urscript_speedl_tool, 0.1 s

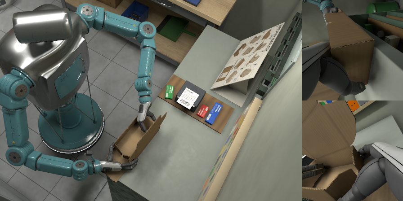R -21 1337 427, 52 27 81, 83 3 -55, 96, tips 17 -18 119, 21 115 117, 3 115 119. L 112 1333 553, 63 62 -46, 58 2 82, 37, tips 15 -20 125, 21 -76 125, 4 -67 126. Base. Camera 2209, 7 88 47, 100 -8 0

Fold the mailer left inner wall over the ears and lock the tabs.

speedl(in_tool([0.000, 0.000, 0.000, 0.00, 0.00, 0.00]), a=5) # right
rq_move(2) # right
set_thumb([0.000, 0.000, 0.000]) # right
set_index([0.000, 0.000, 0.000]) # right
set_middle([0.000, 0.000, 0.000]) # right
speedl(in_tool([-0.013, 0.018, 0.013, 0.00, 0.00, 0.00]), a=5) # left
rq_move(190) # left
set_thumb([0.010, -0.121, -0.030]) # left
set_index([0.000, 0.079, -0.017]) # left
set_middle([-0.001, 0.040, -0.015]) # left
set_base([0.000, 0.000, 0.00])
